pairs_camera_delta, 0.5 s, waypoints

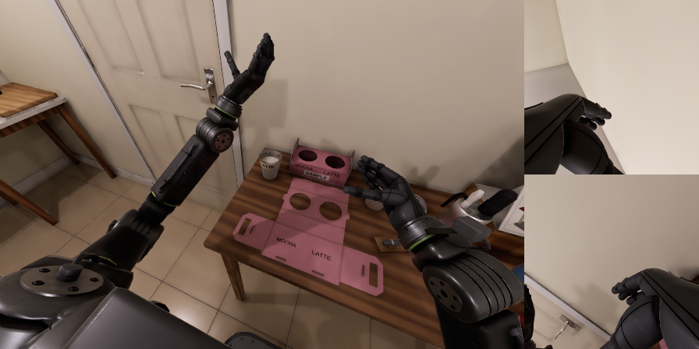R 178 0 373, -81 -44 39, 59 -54 60, 81, tips 13 -10 103, 18 89 104, 3 90 105, -11 90 102, -24 88 86. L -32 -276 442, -9 -99 -6, -94 6 33, 81, tips 13 10 103, 18 -89 104, 3 -90 105, -10 -90 102, -24 -88 86. Base. Head 22 45. Camera 598, 0 -70 -71

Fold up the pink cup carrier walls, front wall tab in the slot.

R: position x=+0 y=+0 z=+0 | L: position x=+144 y=+191 z=+140 rotation rx=-73.5 ry=-2.0 rz=+41.1 thumb thumb_x=+0 thumb_y=+0 thumb_z=+0 index index_x=+0 index_y=+0 index_z=+0 middle middle_x=+0 middle_y=+0 middle_z=+0 | base forward=+0 left=+0 turn_left=+0.0
